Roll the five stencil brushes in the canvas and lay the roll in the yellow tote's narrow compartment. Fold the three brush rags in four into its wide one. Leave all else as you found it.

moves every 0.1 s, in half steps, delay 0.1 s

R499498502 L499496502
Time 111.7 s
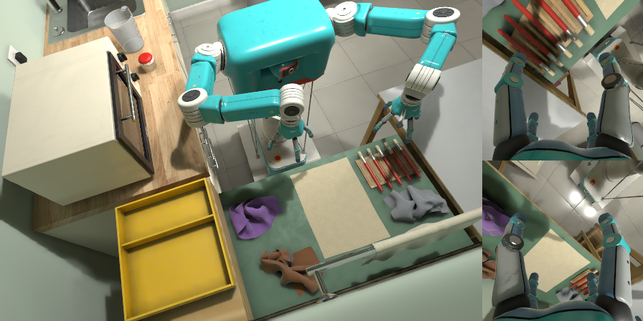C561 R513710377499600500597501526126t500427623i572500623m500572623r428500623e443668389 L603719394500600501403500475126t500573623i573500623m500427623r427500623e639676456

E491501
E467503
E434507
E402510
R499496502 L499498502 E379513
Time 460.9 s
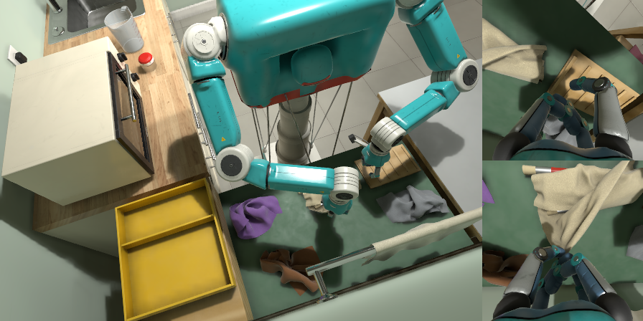C561 R542729323500600500586500449000t500496621i483500578m500509622r511500601e472671341 L579737363500600500491500600038t500523619i482500577m500472623r511500598e637682407

R490500481500516500500 L499494496
R489500479500520500500t500506496 L499494496
R489502479500524500500 L498492493
R489504477500526500500 L498492493
R488506474500526500500 L498492491
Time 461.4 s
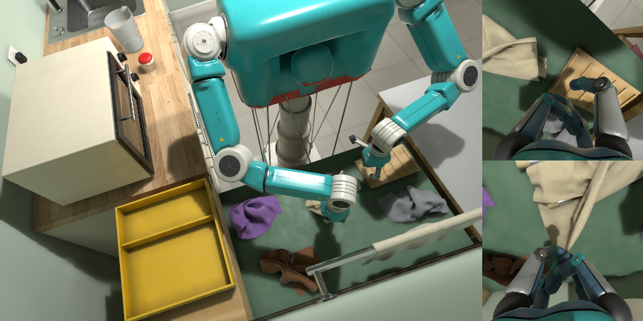C561 R539731316500600501572501431000t500496621i483500578m500509622r511500601e472671341 L579735361500600500491500600038t500523619i482500577m500472623r511500598e637682405

R488508474498528500500 L498492491500502500500
R488510474498526500500 L498492491500506500500
R488514474500522500500 L499492489500510500500
R489516477500520500500 L497492489500512500500
R491518479500518500500 L497494489500512500500
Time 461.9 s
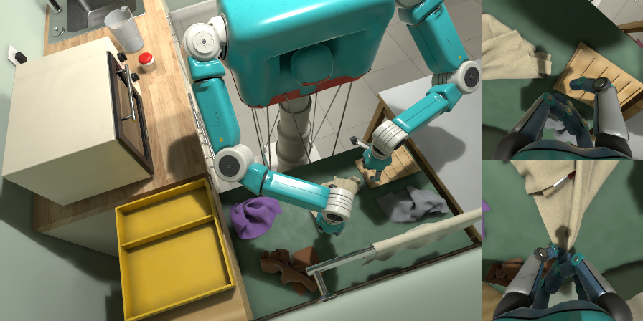C561 R536735308500600500555500417000t500496621i483500578m500509622r511500601e472671341 L578734358500600500499500600038t500523619i482500577m500472623r511500598e636680402

R492520482500518500500 L496494491500510500500
R494520484498516500500 L496494491500510500500
R493520488498514500500t500507495 L498494491500510500500
R494518490500512500500 L498494493500508500500
R496514493500508500500 L497496495500506500500
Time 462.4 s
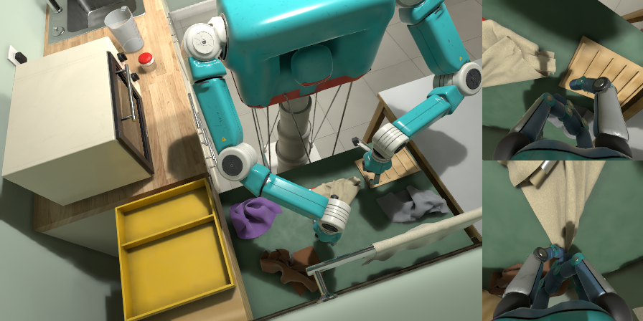C561 R534741305500600500544500410000t500496620i483500578m500509622r511500601e475672342 L578733355500600500507500600038t500523619i482500577m500472623r511500598e636679400

hold
R498498500500502500500
hold
hold
hold
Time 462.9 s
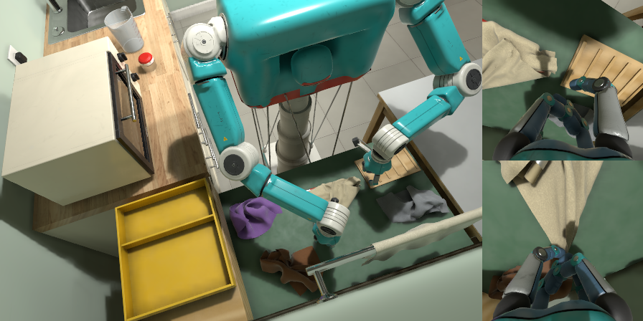C561 R534742304500600500542500409000t500496620i483500578m500509622r511500601e475672343 L578733355500600500508500600038t500523619i482500577m500472623r511500598e635679399

hold
R500498502
hold
hold
hold
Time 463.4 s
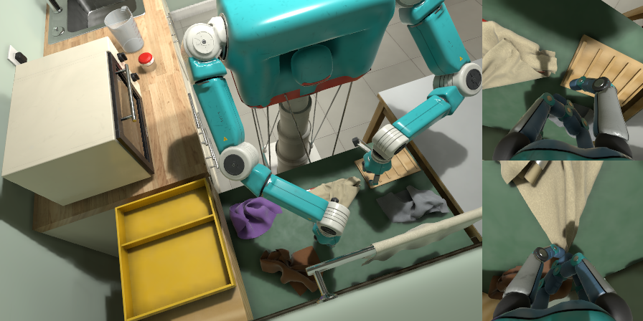C561 R534742304500600500542500409000t500496620i483500578m500509622r511500601e475672343 L578733355500600500508500600038t500523619i482500577m500472623r511500598e635679399

hold
hold
hold
hold
hold
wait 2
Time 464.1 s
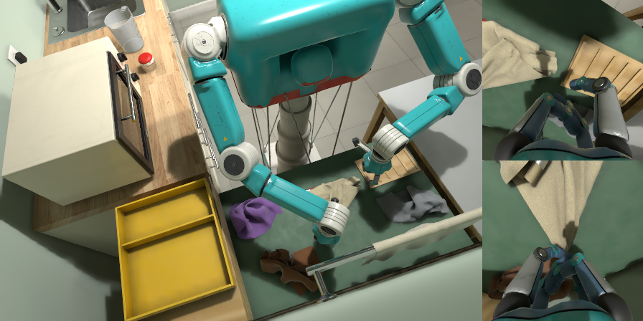C561 R534742304500600500542500409000t500496620i483500578m500509622r511500601e475672343 L578733355500600500508500600038t500523619i482500577m500472623r511500598e635679399

hold
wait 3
Lm500505500
Lm500504501
hold
Lm500505500
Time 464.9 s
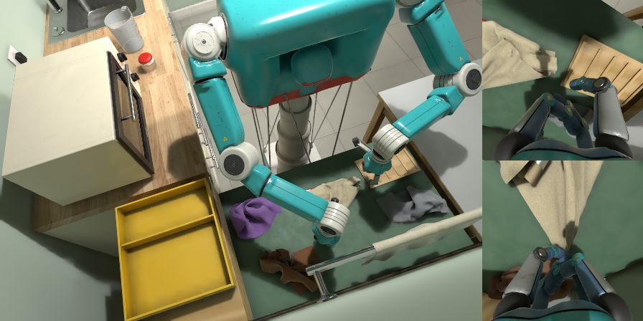C561 R534742304500600500542500409000t500496620i483500578m500509622r511500601e475672343 L578733355500600500508500600035t500523619i482500577m500475624r511500598e635679399

Lm500505499
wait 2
Lt500501501
Lt500502501
Lt500502502
Lt500503502
